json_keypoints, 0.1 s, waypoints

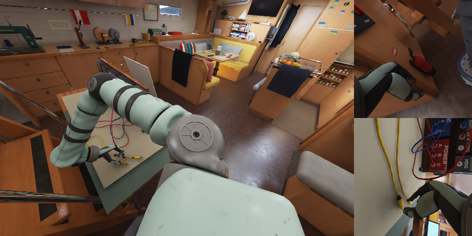R 364 -290 867, -65 -2 -76, 1 -100 1, 10, tips 13 23 104, 13 56 105, 6 36 62. L 131 339 538, 0 0 -100, -99 17 0, 13, tips 13 -21 105, 13 -57 105, 5 -37 62. Base. Head -72 40. Camera 63 -80 1415, 17 -73 -66, -95 -30 8
{"right": {"points": [442.0, -287.4, 957.7, 363.3, -274.7, 866.8, 363.7, -304.8, 867.2], "thumb": [12.6, 23.3, 104.3], "index": [13.0, 55.5, 105.2], "middle": [5.7, 36.4, 62.2]}, "left": {"points": [130.4, 339.2, 657.7, 114.4, 341.6, 537.7, 146.7, 336.0, 537.7], "thumb": [13.0, -21.5, 104.9], "index": [12.7, -57.1, 105.4], "middle": [4.8, -36.7, 62.3]}, "base": [0.0, 0.0, 0.000], "head": [-1.264, 0.703]}

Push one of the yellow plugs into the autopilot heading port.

{"right": {"points": [442.5, -288.4, 942.0, 363.6, -274.8, 851.4, 364.1, -304.8, 851.4], "thumb": [13.0, 23.9, 103.8], "index": [12.4, 55.1, 105.6]}, "left": {"points": [130.5, 338.5, 657.6, 113.6, 341.5, 537.6, 146.7, 336.0, 537.5], "thumb": [12.6, -21.3, 104.9], "index": [12.6, -56.8, 105.4], "middle": [4.7, -36.8, 62.5]}, "base": [-0.7, -0.1, 0.000], "head": [-1.258, 0.704]}
